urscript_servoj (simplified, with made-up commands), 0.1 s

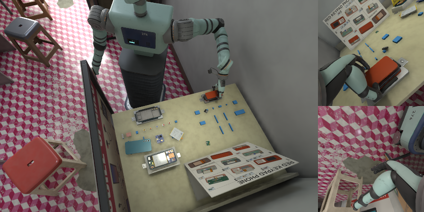R joints -11 18 7 38 -36 29 -105, 185 -491 469, 81 -51 -27, 3 50 -87, 81, tips 13 -10 103, 18 89 104, 3 90 105. L joints -52 48 42 127 78 -56 36, 223 524 861, 6 -12 -99, -91 -41 -1, 27, tips 13 -13 91, 13 -66 91, 5 -38 54. Torso joints 229. Base. Camera 800 199 1759, -42 -2 -91, -17 98 6
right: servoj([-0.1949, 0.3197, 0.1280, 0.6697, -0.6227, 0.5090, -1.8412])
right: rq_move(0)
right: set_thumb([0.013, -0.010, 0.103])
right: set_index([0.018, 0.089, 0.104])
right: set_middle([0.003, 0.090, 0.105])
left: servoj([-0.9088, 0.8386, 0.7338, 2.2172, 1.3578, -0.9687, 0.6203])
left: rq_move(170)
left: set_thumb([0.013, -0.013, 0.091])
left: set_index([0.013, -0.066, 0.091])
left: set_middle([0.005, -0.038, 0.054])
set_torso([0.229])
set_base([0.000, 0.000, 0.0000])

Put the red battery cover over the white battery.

left: servoj([-0.9038, 0.8372, 0.7250, 2.2071, 1.3615, -0.9650, 0.6215])
left: rq_move(218)
left: set_thumb([0.012, -0.016, 0.090])
left: set_index([0.013, -0.062, 0.090])
